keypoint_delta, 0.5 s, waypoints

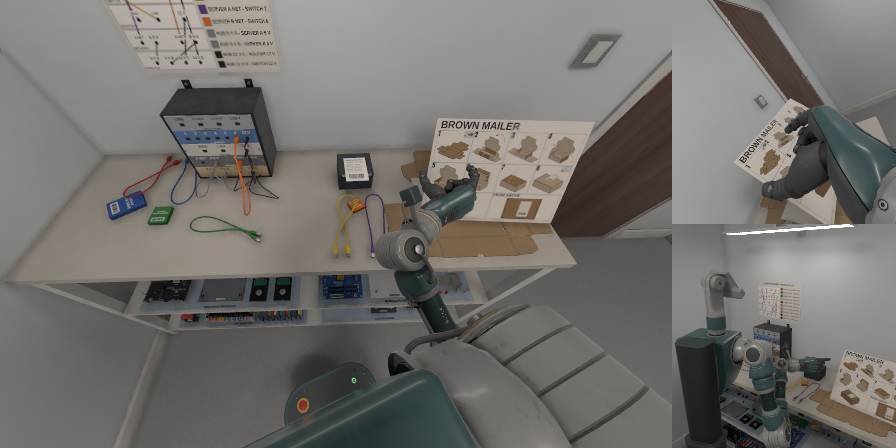R 237 353 384, 14 13 98, 97 -24 -10, 53, tips 15 0 125, 15 93 125, 7 44 74, -10 40 66, -22 39 60. Base. Camera 633, 0 82 58, 100 0 0

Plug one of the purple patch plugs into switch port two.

R518510506400531451380488523t500499500i500500500m500500500r500500500l500500500 B500500500
